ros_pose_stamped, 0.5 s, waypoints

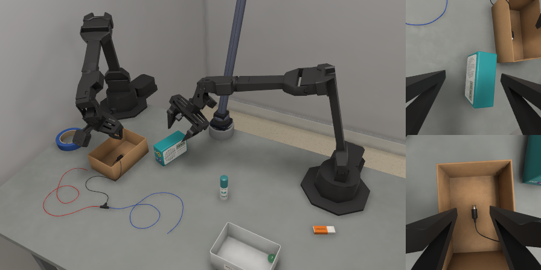R 318 -247 111, -36 3 -93, 2 100 2, 38. L 229 -36 153, 27 -38 -89, -20 -92 33, 66. Camera 915 533 903, -63 -43 -65, -54 84 -3
right_pose: {position: {x: 0.3178, y: -0.2466, z: 0.1114}, orientation: {x: -0.010, y: -0.983, z: -0.011, w: 0.181}}
right_gripper: {position: 0.0384}
left_pose: {position: {x: 0.2292, y: -0.0356, z: 0.1534}, orientation: {x: 0.968, y: -0.073, z: 0.154, w: 0.183}}
left_gripper: {position: 0.0656}

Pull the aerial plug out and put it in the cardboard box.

right_pose: {position: {x: 0.2962, y: -0.2674, z: 0.1657}, orientation: {x: -0.008, y: -0.962, z: -0.018, w: 0.274}}
right_gripper: {position: 0.0497}
left_pose: {position: {x: 0.2291, y: -0.0358, z: 0.1532}, orientation: {x: 0.968, y: -0.073, z: 0.154, w: 0.183}}
